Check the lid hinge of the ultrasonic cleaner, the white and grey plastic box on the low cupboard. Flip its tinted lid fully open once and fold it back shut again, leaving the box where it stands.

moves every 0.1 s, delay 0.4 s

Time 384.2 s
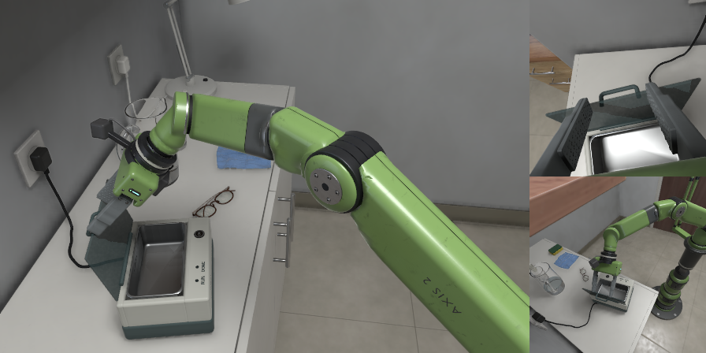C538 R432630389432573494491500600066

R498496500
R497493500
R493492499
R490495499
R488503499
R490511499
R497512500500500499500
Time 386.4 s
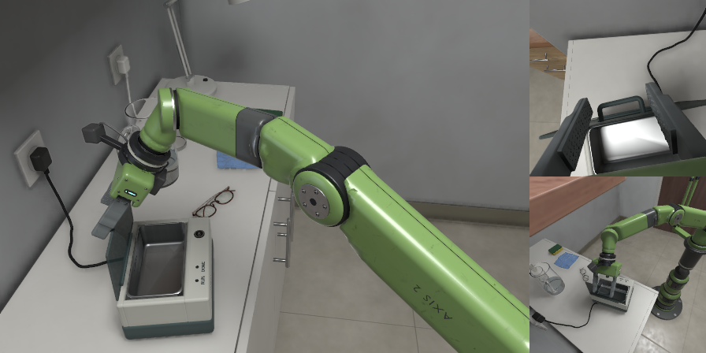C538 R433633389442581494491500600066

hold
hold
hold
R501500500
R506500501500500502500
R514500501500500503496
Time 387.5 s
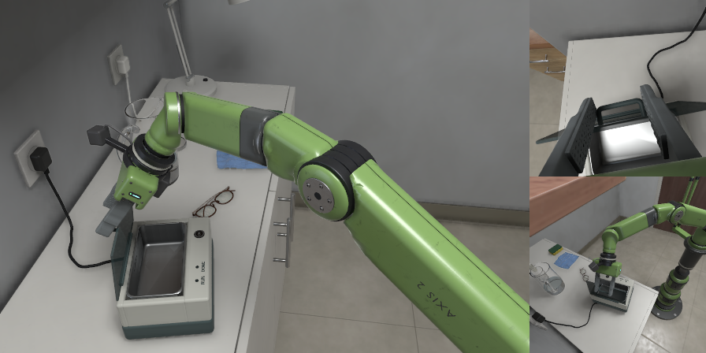C538 R435634390439579494491500600053

R523523502499500506500
R519526502499500507500
R515527501499500507500
R510524501499500505500
R505516500500500503500
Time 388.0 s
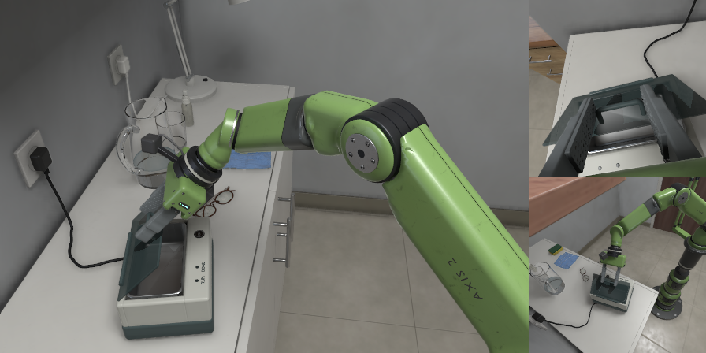C538 R450639391431572493491500600053

R502510500500500502500
R500506500
R500503500
hold
R499501500
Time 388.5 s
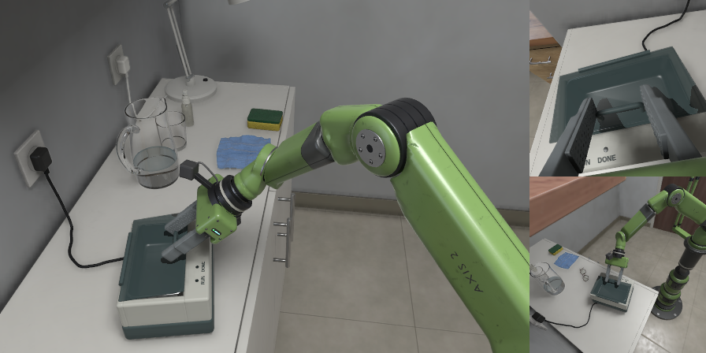C538 R457651392424564493491500600053

R500502500
hold
hold
hold
R499500500500500501517
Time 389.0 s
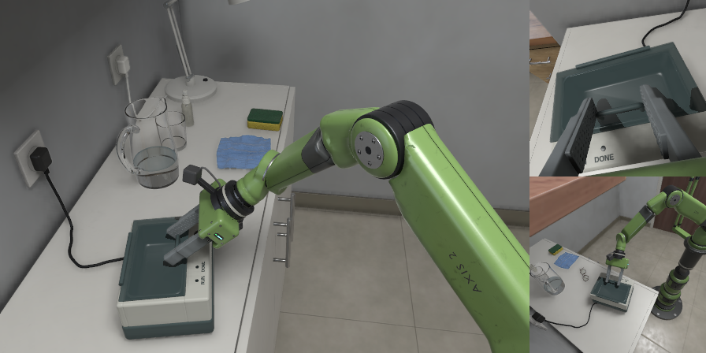C538 R457652392423563493491500600053

hold
hold
hold
R502498500
R509489500
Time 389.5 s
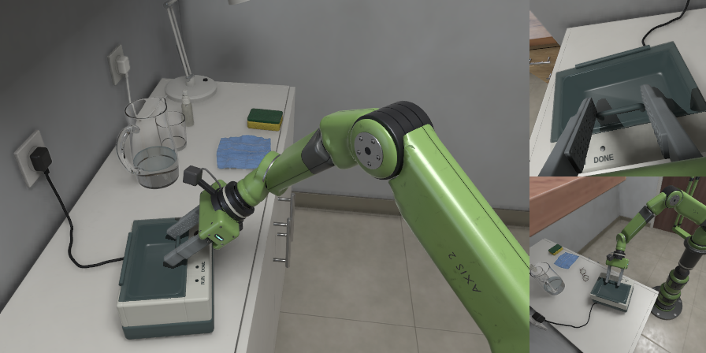C538 R457653392422563493491500600058

R519477502
R528465503
R532461503
R528466503
R519477502
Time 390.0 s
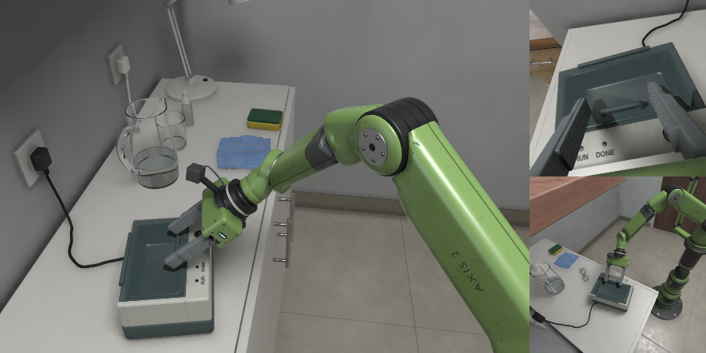C538 R460650392422563493491500600070

R509488501
hold
R500500500
hold
hold
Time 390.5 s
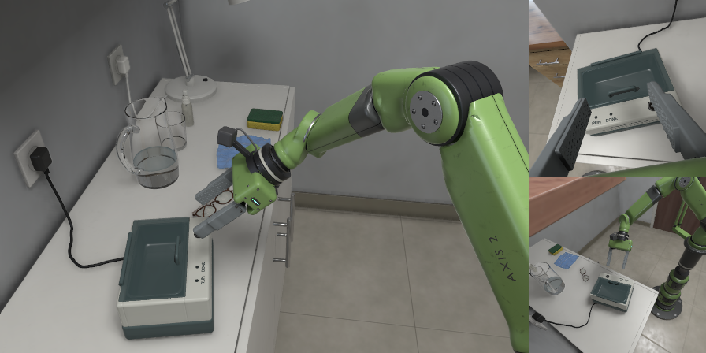C538 R472634393422563493491500600070

hold
hold
hold
hold
hold
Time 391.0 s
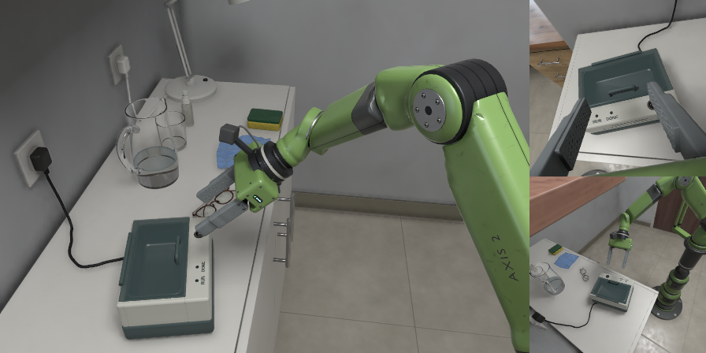C538 R473634393422563493491500600070

hold
hold
hold
hold
hold
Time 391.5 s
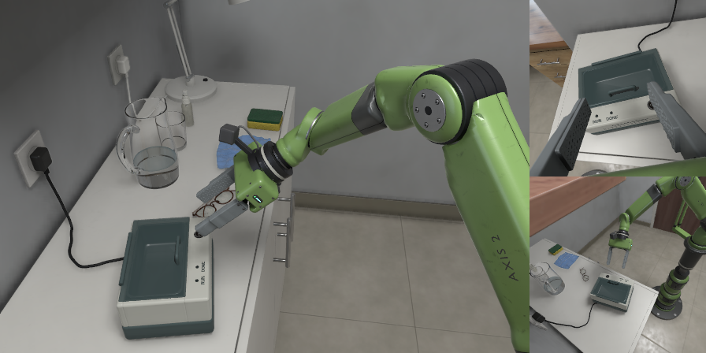C538 R473634393422563493491500600070

done
